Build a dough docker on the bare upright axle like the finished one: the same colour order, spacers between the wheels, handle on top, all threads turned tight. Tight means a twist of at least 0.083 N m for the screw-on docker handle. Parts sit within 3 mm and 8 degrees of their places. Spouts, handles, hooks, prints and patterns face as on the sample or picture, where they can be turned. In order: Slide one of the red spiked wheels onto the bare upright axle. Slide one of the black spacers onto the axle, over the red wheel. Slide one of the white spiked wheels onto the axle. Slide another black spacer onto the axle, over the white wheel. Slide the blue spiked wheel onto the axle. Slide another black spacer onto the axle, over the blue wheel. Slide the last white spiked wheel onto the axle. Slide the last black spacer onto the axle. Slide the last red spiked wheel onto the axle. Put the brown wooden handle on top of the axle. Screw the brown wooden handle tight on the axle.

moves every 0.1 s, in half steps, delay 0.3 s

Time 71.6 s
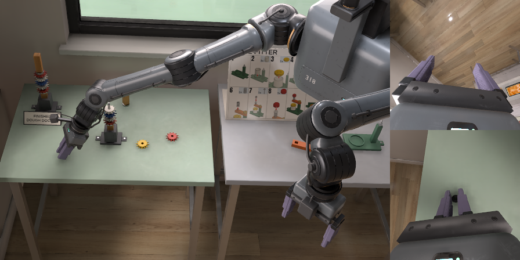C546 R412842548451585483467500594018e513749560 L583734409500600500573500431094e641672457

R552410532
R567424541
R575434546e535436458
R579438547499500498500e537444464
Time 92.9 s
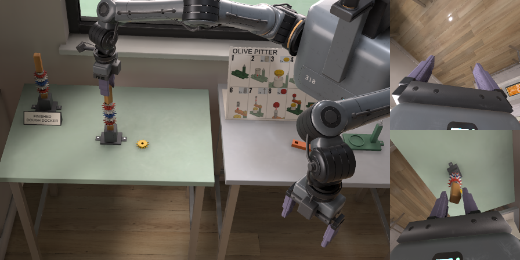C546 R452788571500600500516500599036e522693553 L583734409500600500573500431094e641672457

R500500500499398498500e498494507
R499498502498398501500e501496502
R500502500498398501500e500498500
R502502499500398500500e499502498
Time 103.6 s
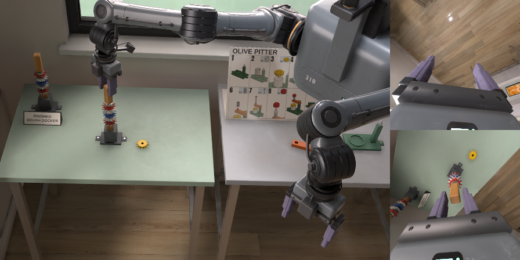C546 R453788571500600500571500430037e521701549 L583734409500600500573500431094e641672457

hold
hold
hold
R500500500500508500500
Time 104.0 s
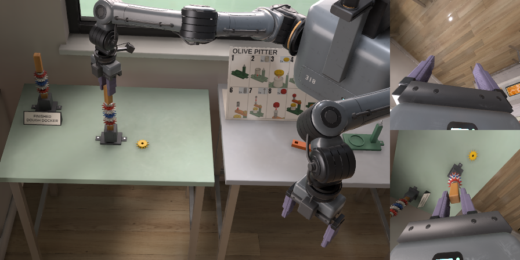C546 R453788571500600500572500430022e521701549 L583734409500600500573500431094e641672457

R500500500500544500500
R500500500500582500500
R500500500500600500500e503472516
R500500500500604500500
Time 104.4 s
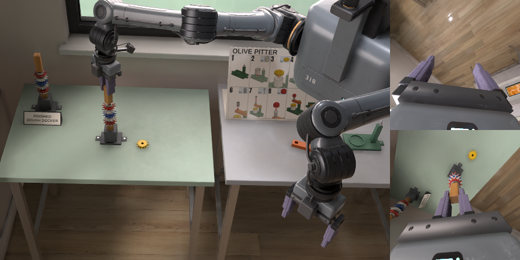C546 R453788571500600500566500425022e521701549 L583734409500600500573500431094e641672457

R501500502500604500500
R501500502501602502500e503470518
R500500500501602502500
R500500500500602500500
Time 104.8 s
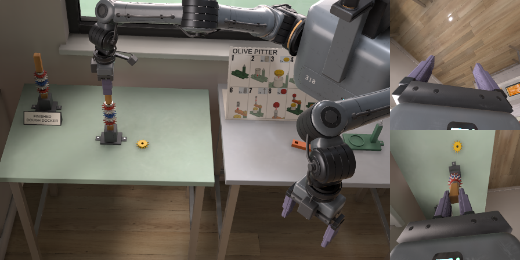C546 R453788571500600500498500400022e522696552 L583734409500600500573500431094e641672457

R500500500500604500500
R500500500500604500500e504470526
R500500500501602502500
R500500500501602502500
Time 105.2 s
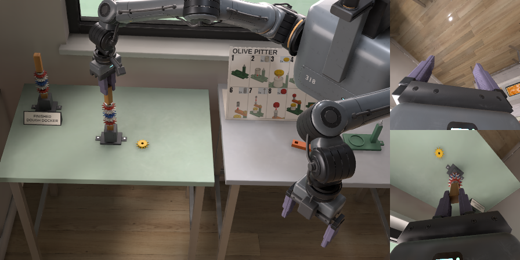C546 R453788571500600500428500431022e522690556 L583734409500600500573500431094e641672457

R500500500500604500500
R500500500500604500500
R500500500500602500500
R500500500500602500500e500494508
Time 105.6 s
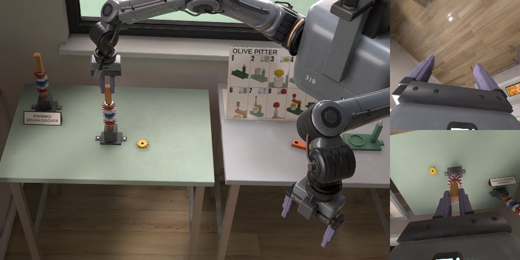C546 R453788571500600500400500502022e523684561 L583734409500600500573500431094e641672457

R500500500500602500500e501502496
R500500500501602502500e501502496
R498500501501604502500e501498502
R498500501500604500500e501500502
